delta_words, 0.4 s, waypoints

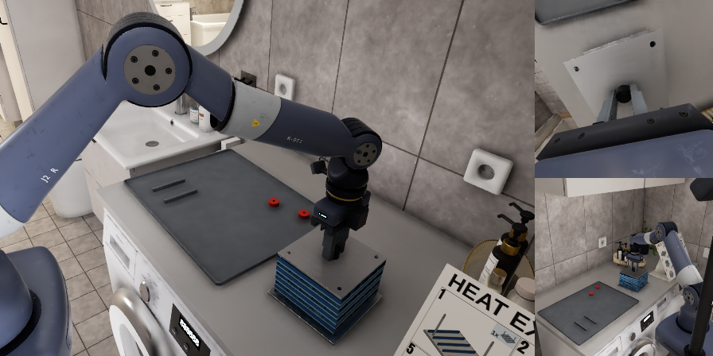R 154 493 572, -1 100 0, 71 1 70, 25. Base. Camera 618, 3 51 86, 100 -5 0

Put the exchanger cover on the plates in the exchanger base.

R down 3 tipaway 0 close 25 B500500500
